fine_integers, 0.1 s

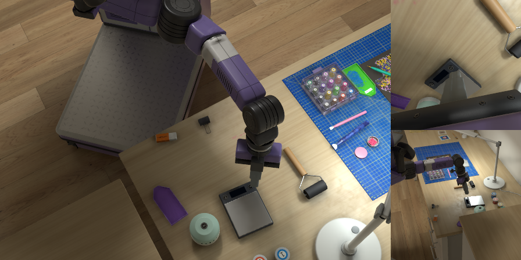R 597 651 65, 28 4 -96, -13 99 0, 0. Camera 1053 696 1330, -40 -17 -90, -28 96 -6
59677,65119,6522,-1921,28538,253,0

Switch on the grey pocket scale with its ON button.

60447,64266,5560,-1919,28542,248,5
